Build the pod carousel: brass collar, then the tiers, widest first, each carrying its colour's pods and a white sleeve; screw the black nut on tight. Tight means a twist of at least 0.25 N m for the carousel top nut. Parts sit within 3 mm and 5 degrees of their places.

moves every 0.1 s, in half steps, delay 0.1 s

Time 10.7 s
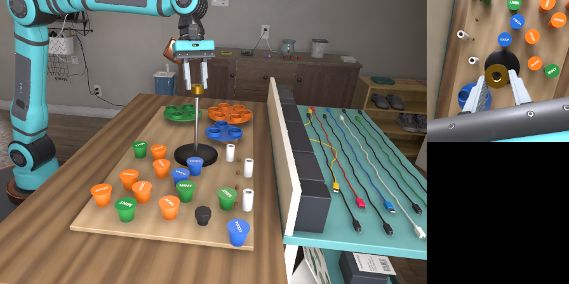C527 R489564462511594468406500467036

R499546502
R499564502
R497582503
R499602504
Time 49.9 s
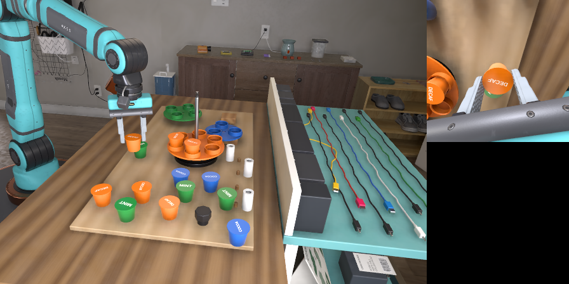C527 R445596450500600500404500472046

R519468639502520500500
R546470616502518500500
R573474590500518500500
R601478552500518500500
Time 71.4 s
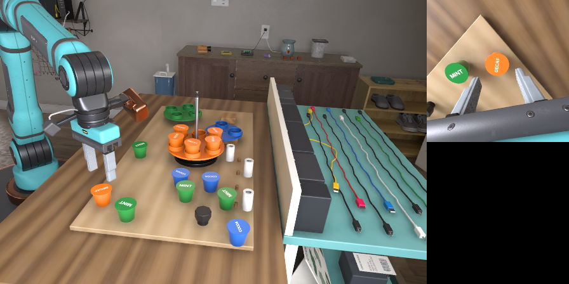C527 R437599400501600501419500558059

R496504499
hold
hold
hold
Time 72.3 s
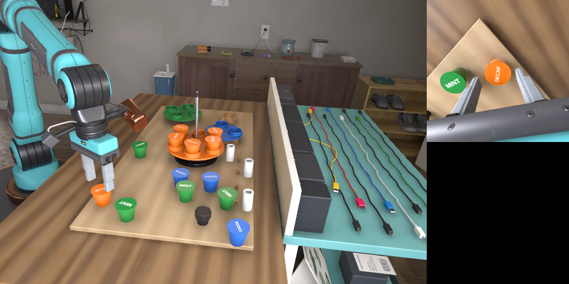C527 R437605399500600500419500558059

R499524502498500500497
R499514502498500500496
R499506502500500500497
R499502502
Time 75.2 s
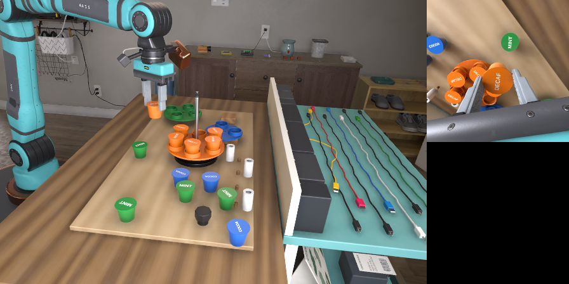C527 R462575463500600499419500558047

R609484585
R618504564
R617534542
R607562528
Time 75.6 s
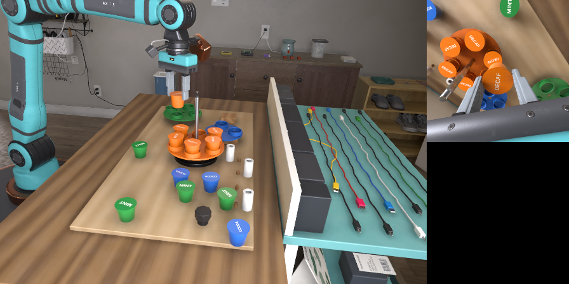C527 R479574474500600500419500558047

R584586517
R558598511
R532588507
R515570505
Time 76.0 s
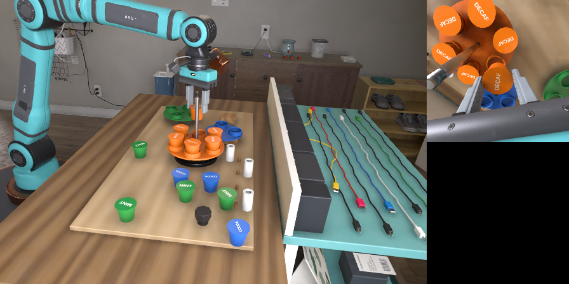C527 R490588477499600500419500558047

R505542503
hold
R500508502
hold
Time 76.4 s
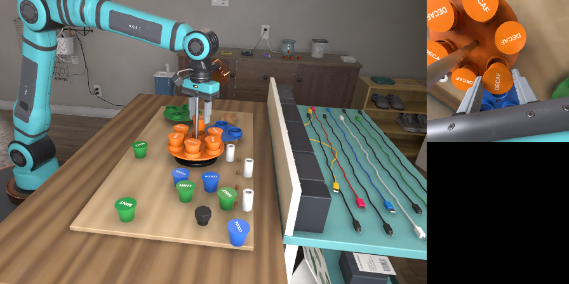C527 R491593477500600500419500558047

hold
hold
R496504501
R496514501
R496524501
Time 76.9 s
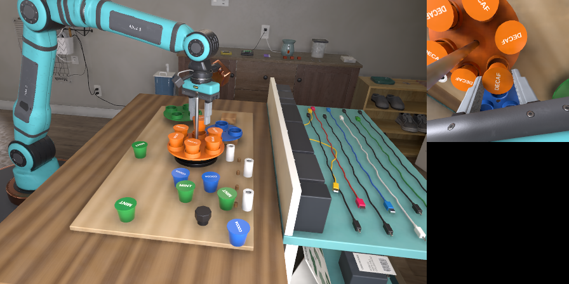C527 R491594477500600500419500558047

R499528502
R499526502
R499520502500500500506
hold
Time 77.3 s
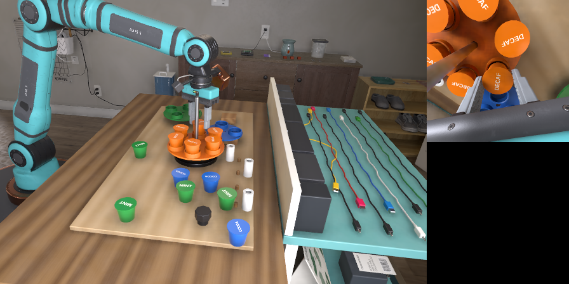C527 R491598477500600500419500558047

hold
R498500500
hold
hold
R499480502
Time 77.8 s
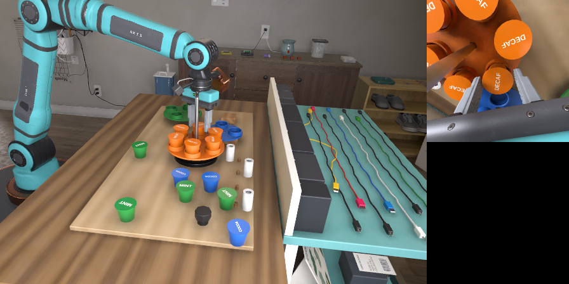C527 R491600477500600500419500558053

R499460502
R506436499
R519424491498496500500
R546432477493488504500
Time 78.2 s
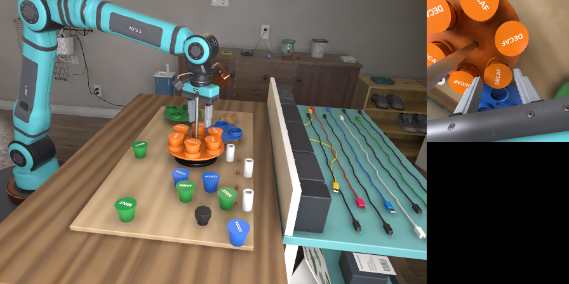C527 R492593476500600500418500558053

R573452462485478508497
R596478446480468511500
R611500432477462514497
R612512416474458512500
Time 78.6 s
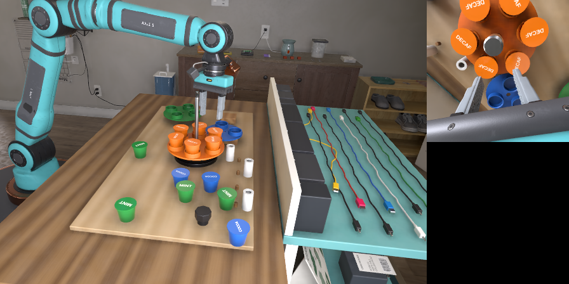C527 R504588470496600492411500546047

R604518401472456513497
R590520388471456509500
R577522377471456509497
R565526376473460506500
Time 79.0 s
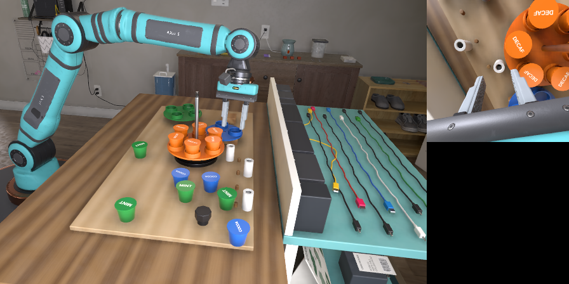C527 R519591454494597477403500525041

R554532382476466504500
R538536409484478502500
R525538441490488500500
R511526469
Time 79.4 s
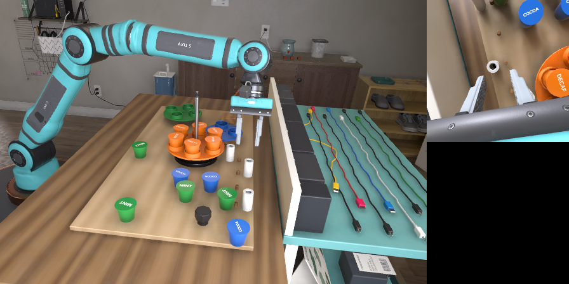C527 R527596439496594467401500511041

hold
hold
R498498500
hold
hold
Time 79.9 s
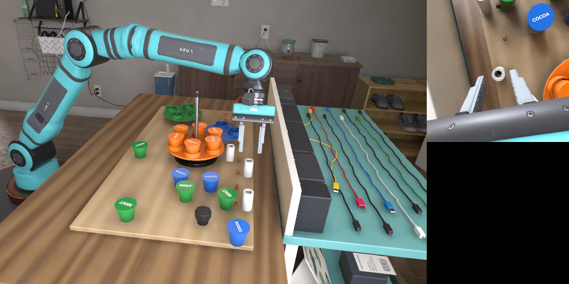C527 R528599437497594466401500510041

R499512502
R499526502
R499542502
R499548502
R499542502
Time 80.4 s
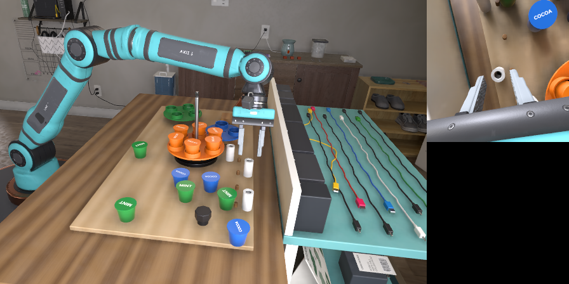C527 R528603437497594466401500510041

R499530502
R499516502500498500500
hold
hold
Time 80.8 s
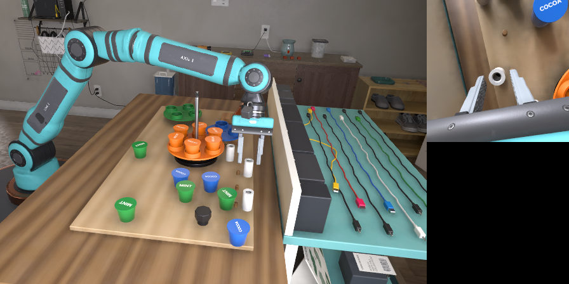C527 R528608437497594466401500510041

R499498502500500500495
hold
R499496502500500500495
hold
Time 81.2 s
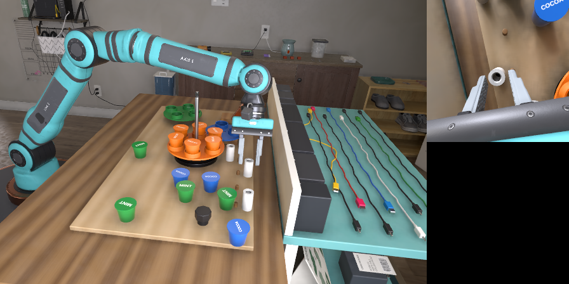C527 R528608437497594466400500510031

R498496500500500500495
hold
R498498500500500500495
hold
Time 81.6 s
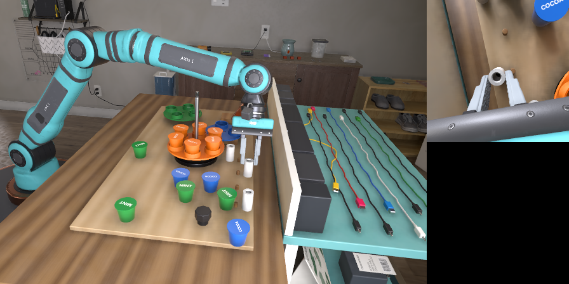C527 R528608437497594466400500510024

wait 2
R499480502500500500495
R497460503
R493428506
R486402510
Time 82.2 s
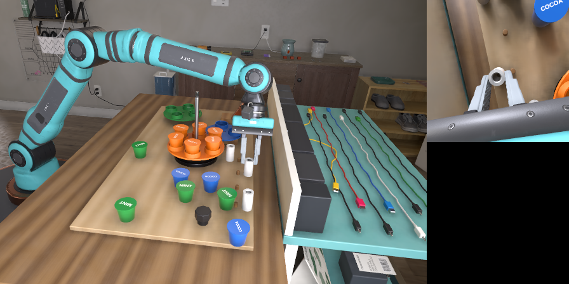C527 R528606437497594466400500510024

R474382519
R461370526
R449368535
R438368542
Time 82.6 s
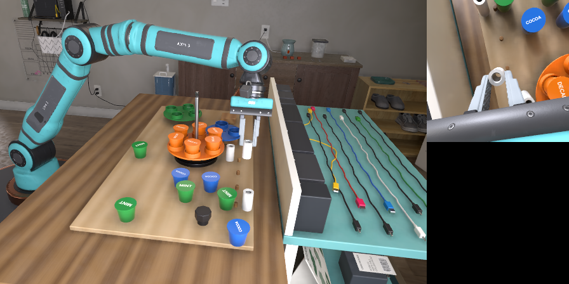C527 R524589439497594466400500510024

R431372547
R426374551
R420380554
R413386558
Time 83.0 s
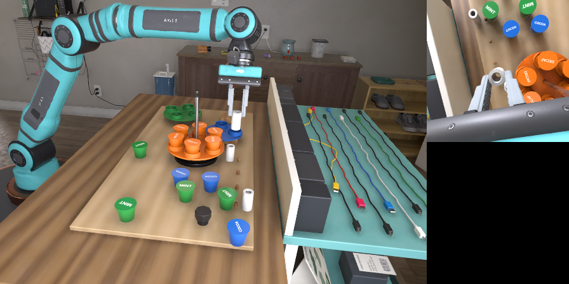C527 R514570446497594466400500509024

R406398564
R401412567
R401432567
R410454561
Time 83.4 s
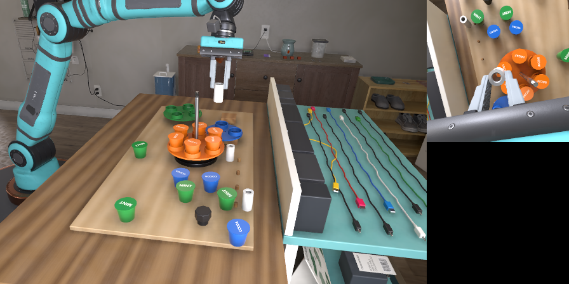C527 R501556455497594466400500509024

R429480548
R453500534
R474508521
hold
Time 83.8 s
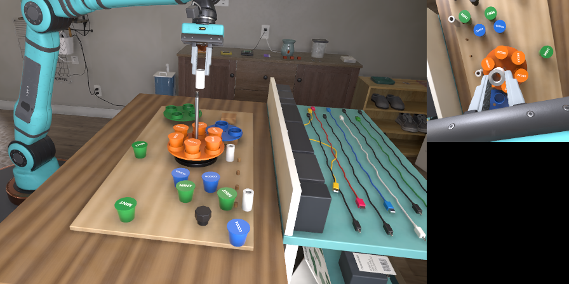C527 R490553461497594466400500510024

hold
R497498503
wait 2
R496504501
R496510501
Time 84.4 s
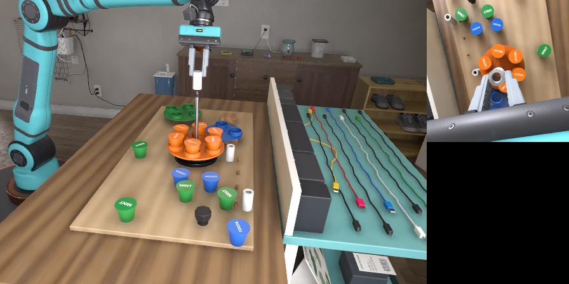C527 R489553462497594466400500510024

R496516501
R499518502
R499522502
R499526502
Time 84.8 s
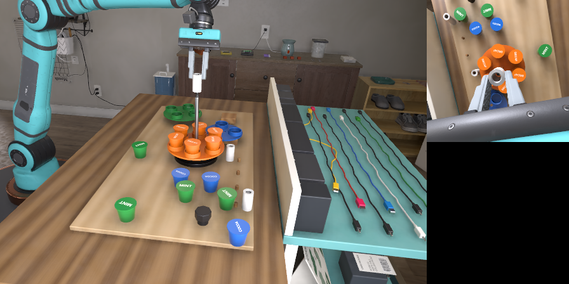C527 R489556462497594466400500510024

R499538502
R499550502
R497572503
R499590502
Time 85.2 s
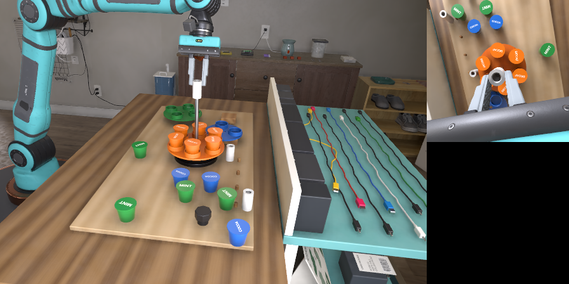C527 R489562462497594466400500510024

R497612503
R499628502
R499634502
R499630502
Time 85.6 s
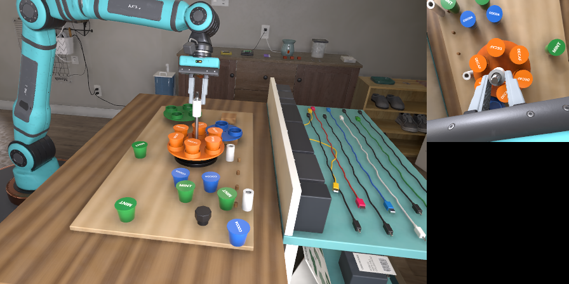C527 R489579462496594466400500510024

R497606503
R497578503
R497550503
R498530500500500498510
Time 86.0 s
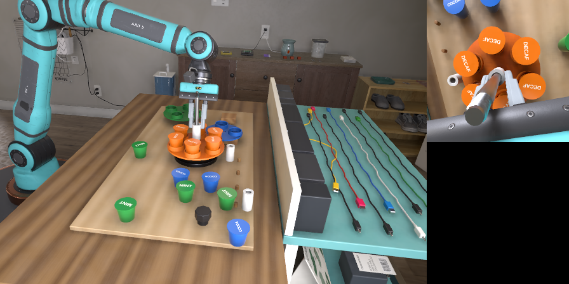C527 R489595462497594466400500510024

hold
hold
hold
R499498502
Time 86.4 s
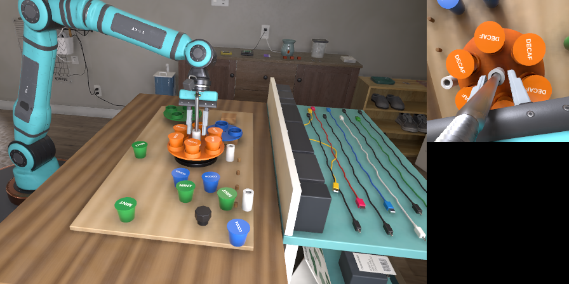C527 R489598462497594466400501510034

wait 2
R497482505
R499468513
R500458535500502500500
R503460565502506500500
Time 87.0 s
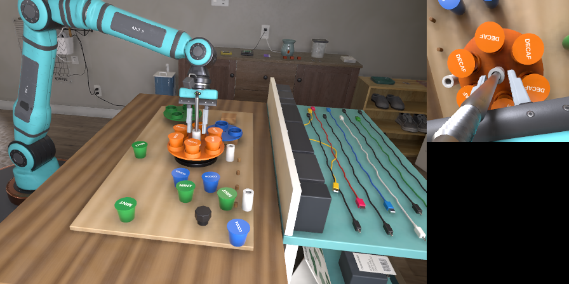C527 R489595463497594466400501510034

R507470599508514500500
R510482627514520499500
R510492646518526498500
R508500652519530495523
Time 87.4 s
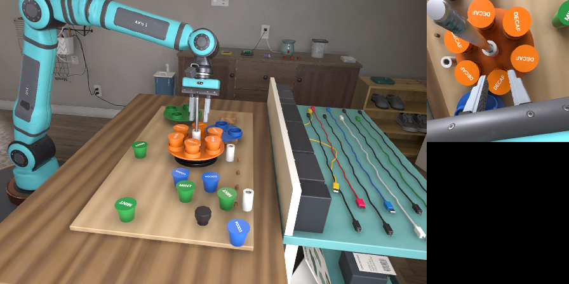C527 R491592479495596471402500518034

R500504656519530493500
R494506658519532493500
R486506658521530493500
R480506657521532493500
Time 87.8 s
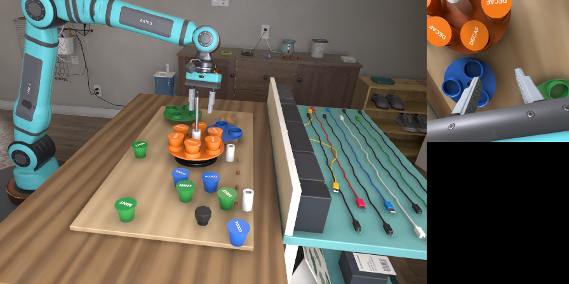C527 R490593502494598481406501534057

R469508655520532491500
R461508655520532491500
R454508651520532489500
R451510647518530490500
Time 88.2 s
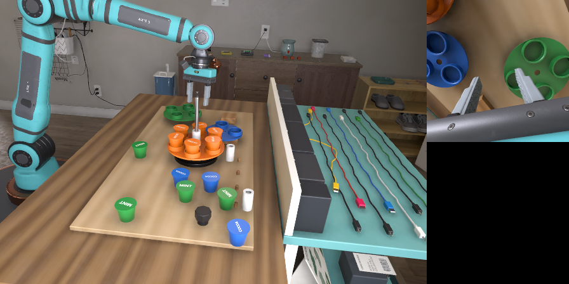C527 R485595525496600492413501549057

R451516637516526490500
R455522624513520493500
R465528593
R474530564
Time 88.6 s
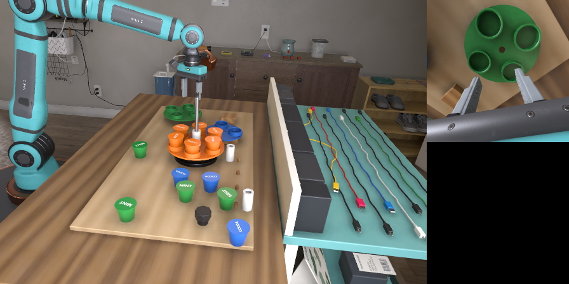C527 R478598544500600499419500559057

R486524534
R491512514
hold
hold
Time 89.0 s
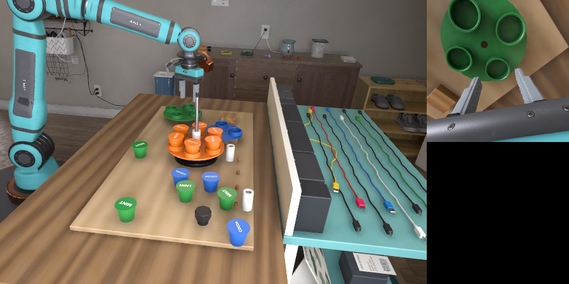C527 R477601548500600499420500559057

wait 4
R500498498
hold
hold
R497512497
R497528497
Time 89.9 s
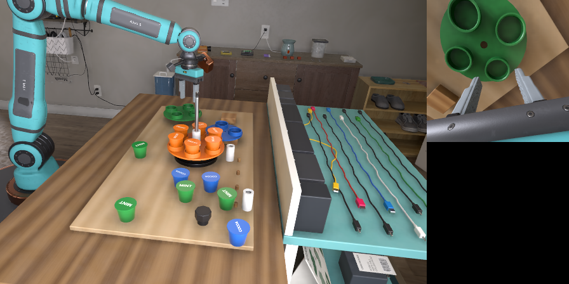C527 R477601548500600500419500559057

R497542497
R500546498
R500540498
R498530499
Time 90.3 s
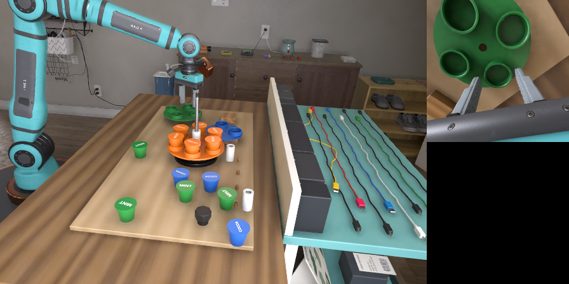C527 R477608548500600500419500559057

hold
hold
hold
R498498500500500498493
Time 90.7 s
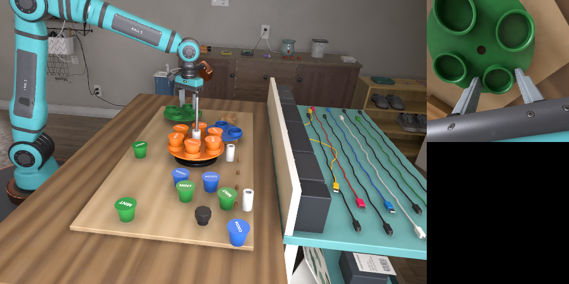C527 R477610548500600500419500559057

hold
R498498500500500500493
R500498500500500500493
hold
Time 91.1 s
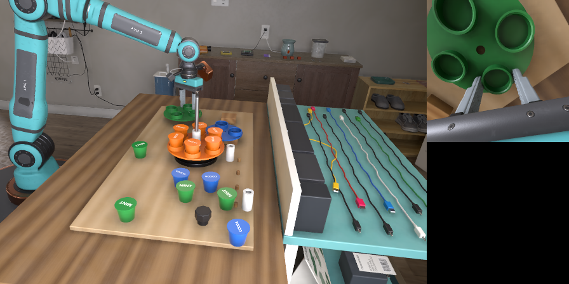C527 R477610548500600500419500559045

R500498498500500500493
R498498499
hold
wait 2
R499480496
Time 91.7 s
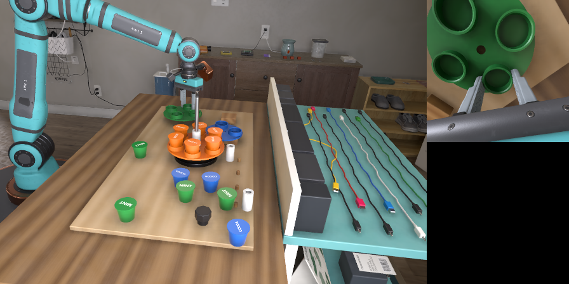C527 R477610548500600500419500559045

R500460490
R505430468500498500500
R507410445500496500500
R513396417500492500500
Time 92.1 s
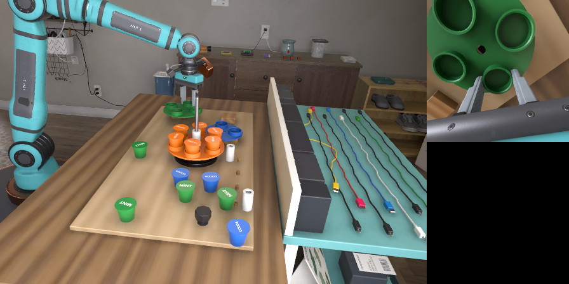C527 R477603544500600500419500559045

R515390398500488500500
R518390385500486500500
R519390380500486500500
R518392378500486500500
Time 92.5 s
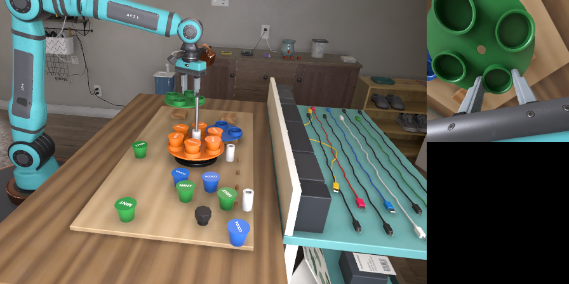C527 R480587529500600501415500553045

R518394376498486500500
R517394375498484500500
R519396374498484500500
R519396374498484500500
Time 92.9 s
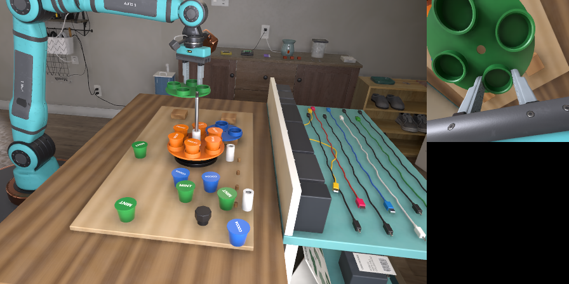C527 R484571510500600501411500546045

R519400372498486500500
R520410368498486500500
R519424366498486500500
R520454368498488500500
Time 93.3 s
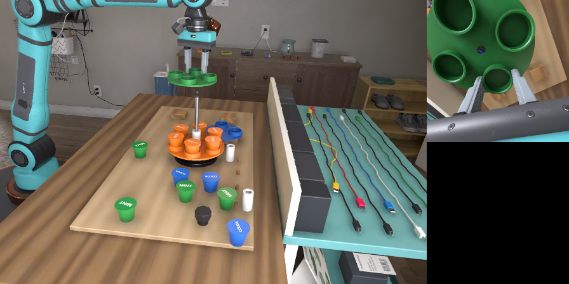C527 R488557491500600500408500540045

R519486380
R514516410
R507530443500498498500
R501526471
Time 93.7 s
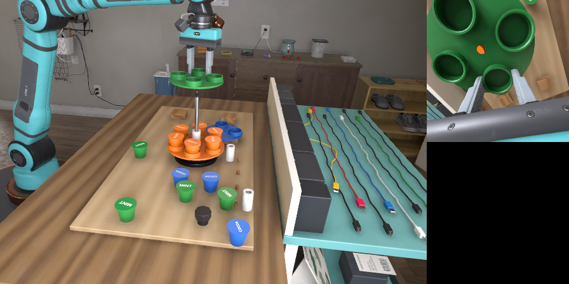C527 R491557475500600500407499536045

hold
hold
R498500500498500500500
hold
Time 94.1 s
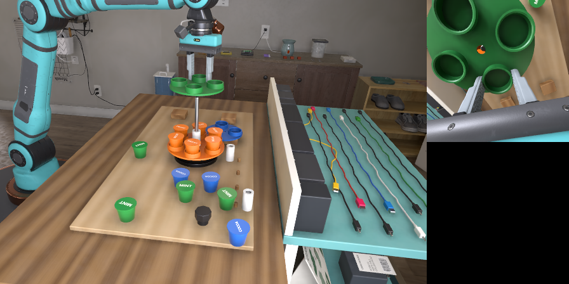C527 R491560473501600500407500536045

hold
hold
R499496502
hold
R499496504
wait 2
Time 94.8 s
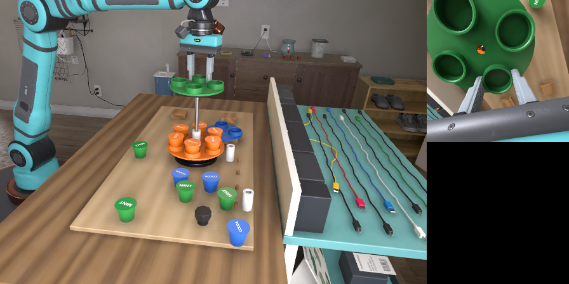C527 R491560473500600500407500536045

R498504507
R498514509500498500500
R498520509
R498520507
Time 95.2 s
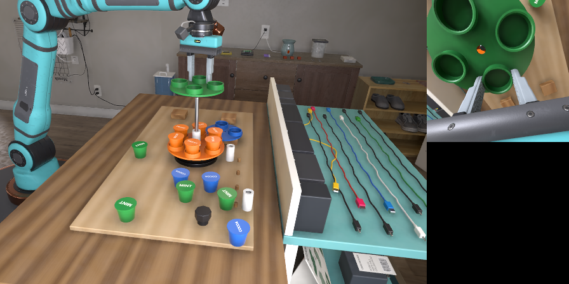C527 R491561474500600500407500536045

R499522502
R499526502
R498538500
R499550502
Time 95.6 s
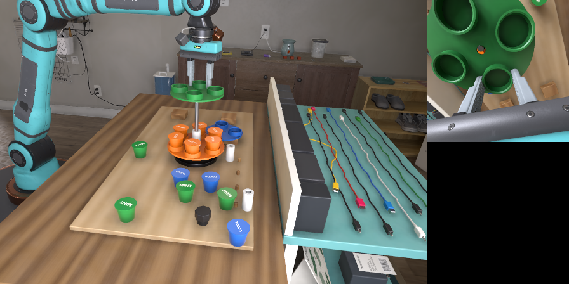C527 R491566474500600500406500535045

R499568502
R497586503
R499604502
R499612502
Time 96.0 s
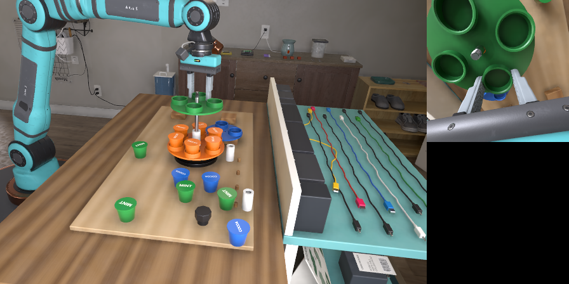C527 R491577474500600500406500535045

R499598502
R499576502
R497548505
R497528505500500500510
